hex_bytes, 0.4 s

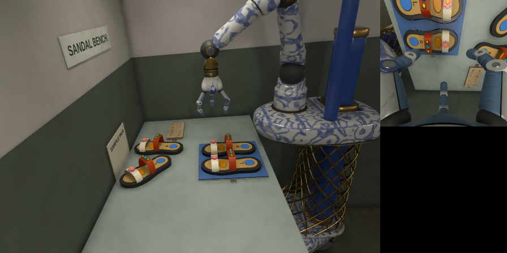R 63 414 991, 0 100 0, -86 0 51, 100, tips 0 -58 146, 50 29 146, -50 29 146. Base. Camera 638, -4 44 90, 100 9 0

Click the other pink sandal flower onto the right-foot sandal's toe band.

done
